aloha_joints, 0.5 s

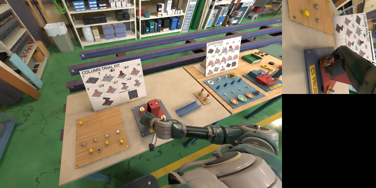R joints 9 60 -53 129 0 -56 25, 403 -182 916, 31 -35 -88, 76 66 0, 13, tips 11 27 124, 15 67 126, 7 44 63, -10 42 57, -22 42 52. Torso joints 839. Base. Head -20 49. Camera 125 -31 1557, 61 -22 -76, -34 -94 0
[0.155, 1.049, -0.919, 2.245, -0.008, -0.985, 0.429, 0.14, 0.011, 0.027, 0.124, 0.015, 0.067, 0.126, 0.007, 0.044, 0.063, -0.010, 0.042, 0.057, -0.022, 0.042, 0.052, 0.839, 0.000, 0.000, 0.000, -0.349, 0.859]

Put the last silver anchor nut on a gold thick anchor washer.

[0.156, 1.049, -0.919, 2.246, -0.007, -0.985, 0.428, 0.20, 0.014, 0.023, 0.124, 0.015, 0.071, 0.126, 0.006, 0.043, 0.073, -0.010, 0.041, 0.064, -0.021, 0.040, 0.058, 0.839, 0.000, 0.000, 0.000, -0.349, 0.859]
